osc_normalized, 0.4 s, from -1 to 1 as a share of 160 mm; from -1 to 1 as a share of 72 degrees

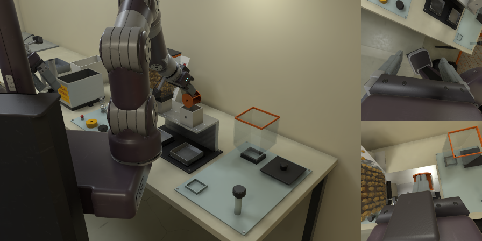R 502 -286 277, 53 -43 -73, -62 -79 1, 1. L 368 190 338, 17 -40 -90, -49 -83 27, 94. Base. Camera -637 -394 792, 87 11 -49, 12 -99 -2

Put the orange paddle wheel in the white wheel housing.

[0.003, 0.006, -0.092, 0.000, 0.000, 0.000, 1.00, 0.000, 0.000, 0.000, 0.000, 0.000, 0.000, -1.00, 0.000, 0.000, 0.000]
